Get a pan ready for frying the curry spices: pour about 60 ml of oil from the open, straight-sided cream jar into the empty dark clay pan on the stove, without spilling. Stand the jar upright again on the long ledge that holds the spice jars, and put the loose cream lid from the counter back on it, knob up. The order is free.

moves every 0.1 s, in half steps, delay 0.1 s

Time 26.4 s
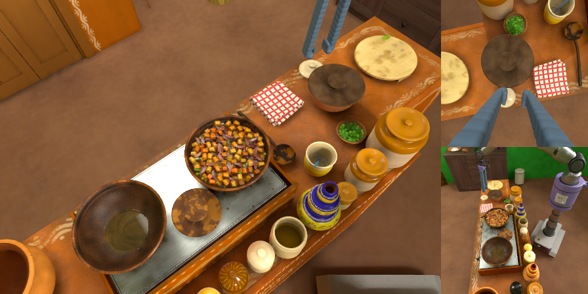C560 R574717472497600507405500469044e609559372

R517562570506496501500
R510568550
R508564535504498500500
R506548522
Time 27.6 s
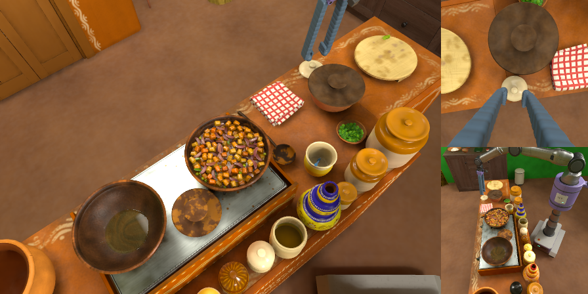C560 R578737488497599510406500466044e612591382

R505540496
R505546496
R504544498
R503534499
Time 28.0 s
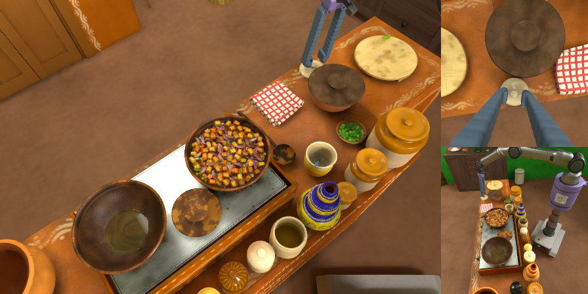C560 R578746487497600509406500466041e612596383

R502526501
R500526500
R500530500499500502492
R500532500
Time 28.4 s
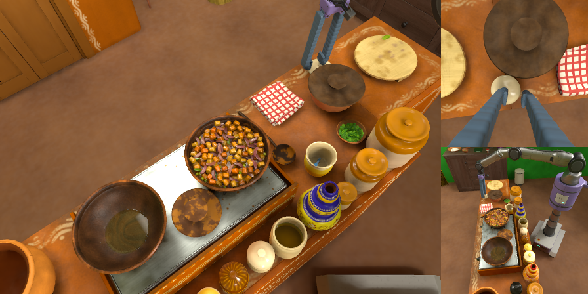C560 R579749487498599510406502467041e611600383

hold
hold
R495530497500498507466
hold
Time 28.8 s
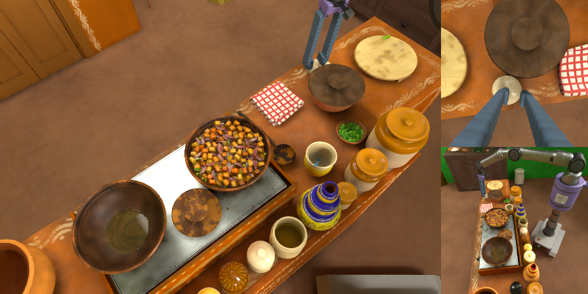C560 R580749488500599510406503467030e611601383

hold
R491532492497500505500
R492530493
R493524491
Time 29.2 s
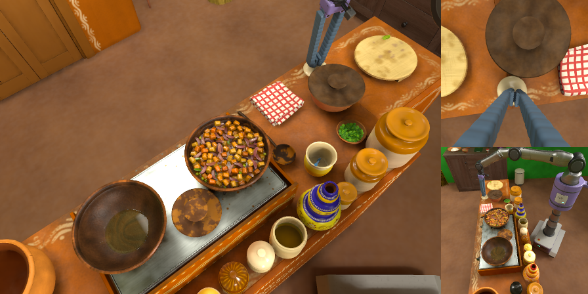C560 R579749488499599510406502466000e611601383

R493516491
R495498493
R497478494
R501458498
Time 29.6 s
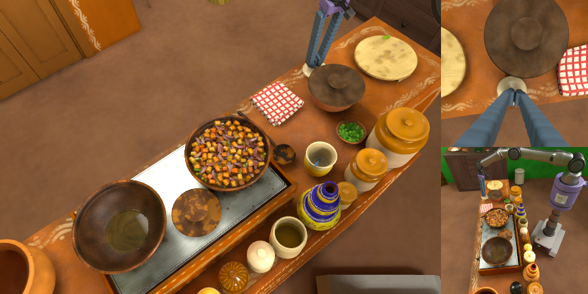C560 R578748487498600509406501466000e611599383

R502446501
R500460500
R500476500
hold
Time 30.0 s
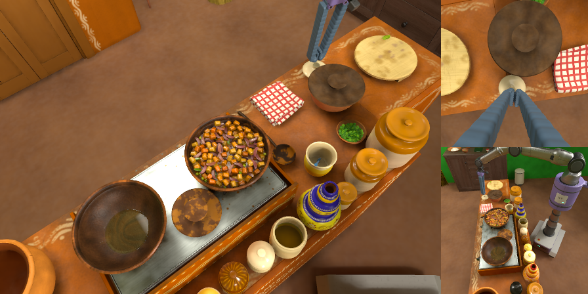C560 R578740487497599510406500466000e612591382

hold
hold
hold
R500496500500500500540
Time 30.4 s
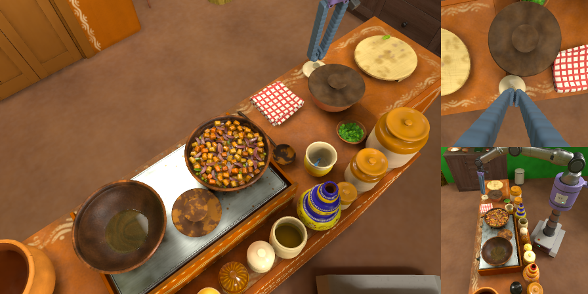C560 R579739487497599509406500466000e612591382

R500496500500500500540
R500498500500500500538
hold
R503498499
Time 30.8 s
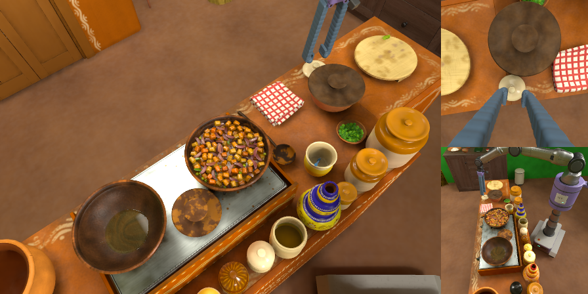C560 R578739487497599509406500466042e612591382

R505502499
R508510498
R514524496
R516534496
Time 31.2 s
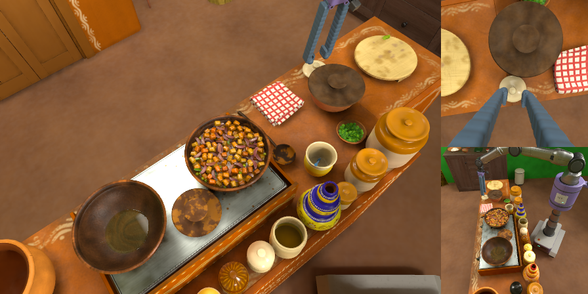C560 R580741487497599509406500466042e613591382

R514540496
R507538500
R502532501
R500522500
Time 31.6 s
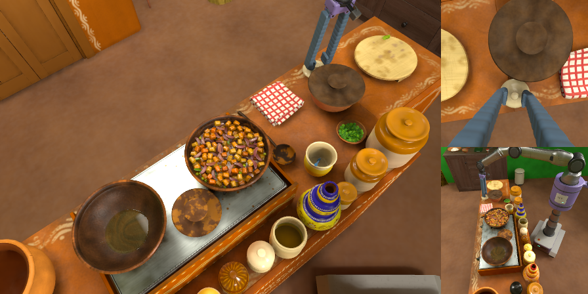C560 R582750486497600509406500466042e614596383

R501518498
R500512500
R500506500
hold
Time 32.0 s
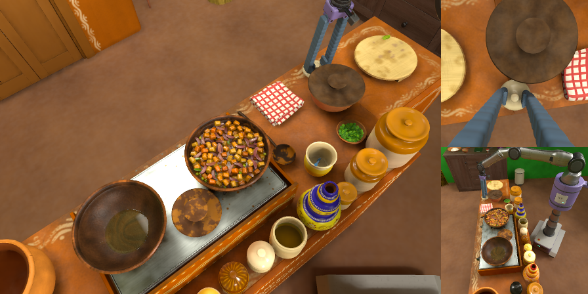C560 R582754486497600509406500466042e614600383

hold
R502496501500500500491
hold
hold
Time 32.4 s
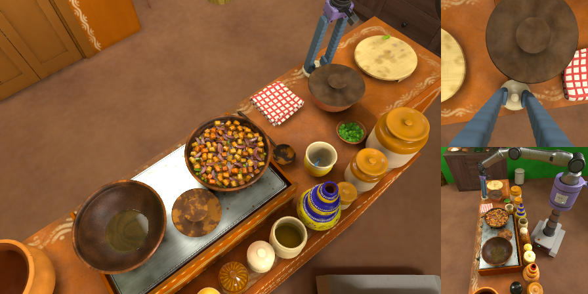C560 R582754486497600509406500466034e614600383

R500498500
R500498500502500501489
hold
hold
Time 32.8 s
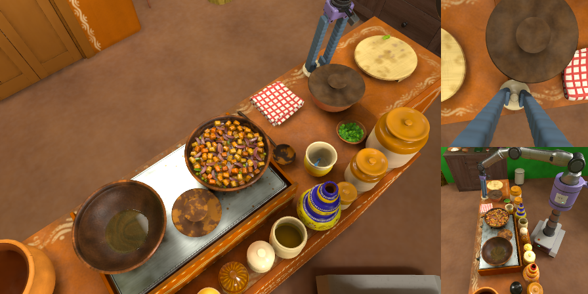C560 R582753486497599510406500466027e614599383

hold
R501498498
R501492498
R500482500
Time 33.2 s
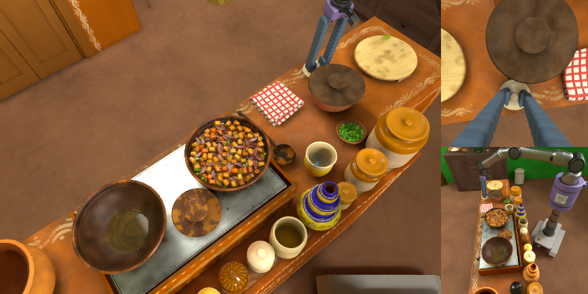C560 R582753486497599510406500466026e614599383

R496464502
R494452503
R488446505
R485450505498500499500
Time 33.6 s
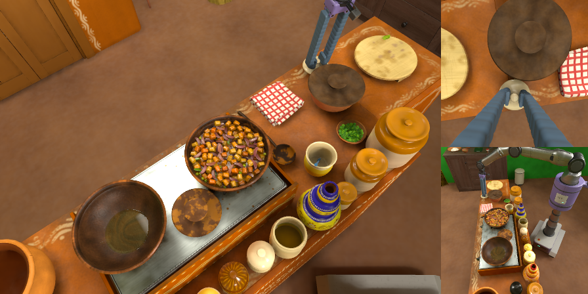C560 R581746487496599510406500466026e614594383

R488462505
R494478503
hold
R501492498
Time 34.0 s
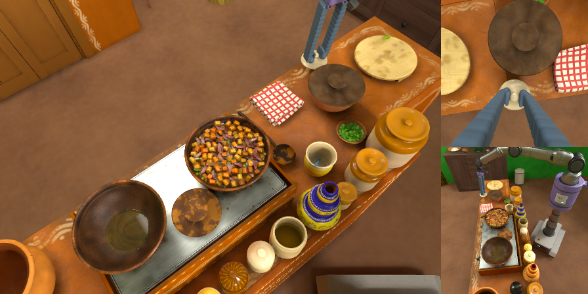C560 R578740488497600509406500466026e612593382

hold
hold
R500484500
R499472502
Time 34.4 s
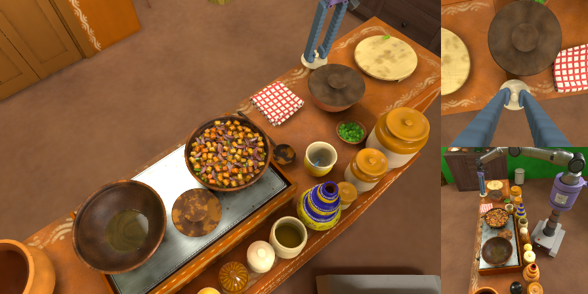C560 R578740487497599510406500466026e612592382

R499446502
R497428501
R493410491500502500500
R490412478
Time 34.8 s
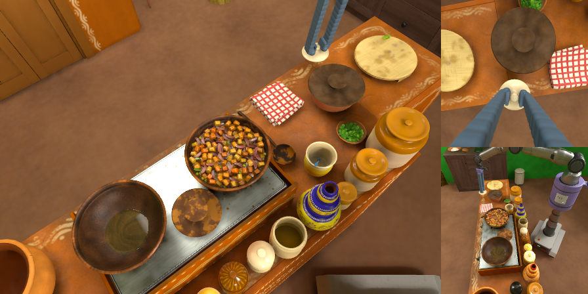C560 R578728488497599510406500466026e612585381

R484426451498506499500
R478450427497510501500
R473468408497512501500
R471474395498514499500
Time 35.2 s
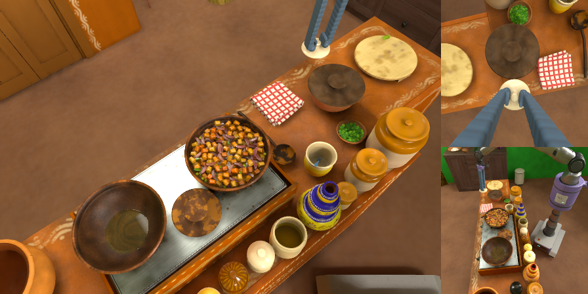C560 R573715476496599511404500472026e610564375

R469478391497514498500
R470478390494514499500
R469480391494514499500
R470480392496514500500
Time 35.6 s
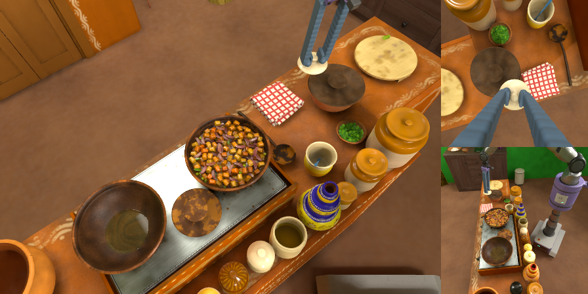C560 R566711453498599512402500482026e605543362

R470478390496514500500
R470478390496514500500
R470480392496514500500
R469480394496514500500
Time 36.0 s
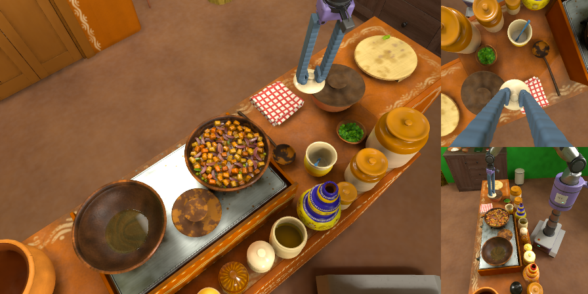C560 R559707430499599512400500492026e599528350

R469480391496516500500
R470478392496516500500
R470478392496514500500
R470478392496514500500
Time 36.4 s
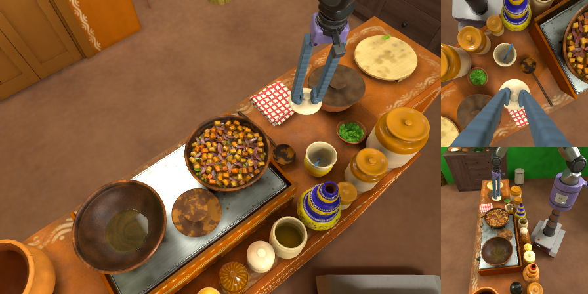C560 R552704406500599512400500504026e594518337

R470480392496514500500
R469480391496514500500
R470480392496514500500
R470478392497514501500
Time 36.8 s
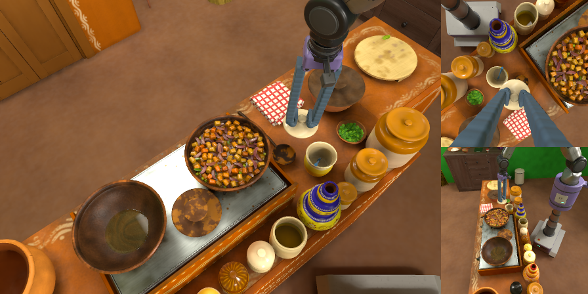C560 R545700383502599512401500514026e589510323

R470480392497514501500
R471482391497512501500
R475488393496510500500
R480492391496508500500
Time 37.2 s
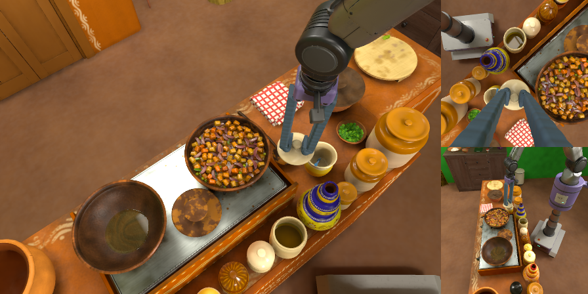C560 R539697360503599512403500524026e584503309

R486498390
R490504387496502502500
R492508387
R495510390496502500500
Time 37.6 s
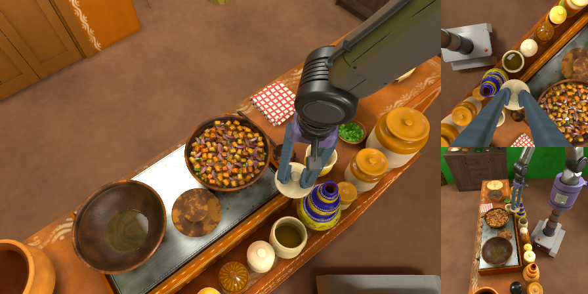C560 R535698335502599512404499527026e580499296

R497520403
R495534421
R497552445
R497564466
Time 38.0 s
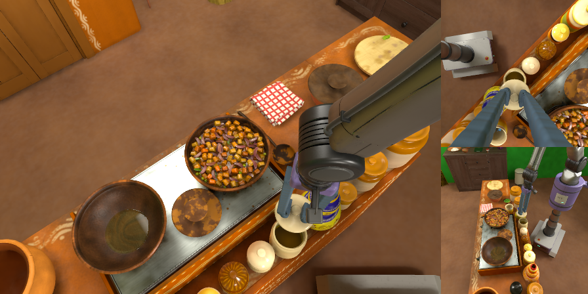C560 R534704316503599511404500528026e574500285

R500568479
R503566488
R502556492
R502546497
